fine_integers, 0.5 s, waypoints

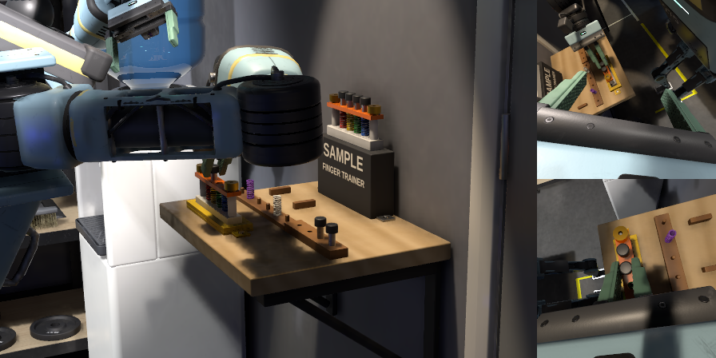R 397 -14 86, -2 62 -79, 100 3 0, 16. L 340 197 260, -16 -77 -61, -80 47 -38, 110. Camera -46 -1386 443, 35 90 -25, 93 -37 -2
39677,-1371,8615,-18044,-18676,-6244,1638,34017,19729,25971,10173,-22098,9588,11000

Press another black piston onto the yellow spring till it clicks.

39628,-1396,8527,-18150,-18723,-6023,2735,34117,19790,25968,10175,-22089,9583,11000
